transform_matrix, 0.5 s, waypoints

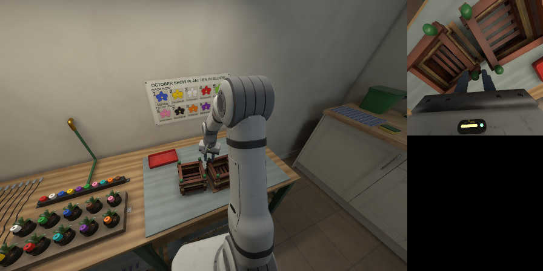R 523 -18 132, 0 0 -100, 46 89 1, 30. Camera 8 131 726, 77 -17 -62, -22 -98 0
matrix: -0.889 0.458 0.004 0.523 0.458 0.889 0.004 -0.018 -0.001 0.006 -1.000 0.132; gripper: 0.030

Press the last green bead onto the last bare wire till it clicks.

matrix: -0.823 0.568 -0.018 0.534 0.568 0.823 0.015 -0.031 0.023 0.002 -1.000 0.185
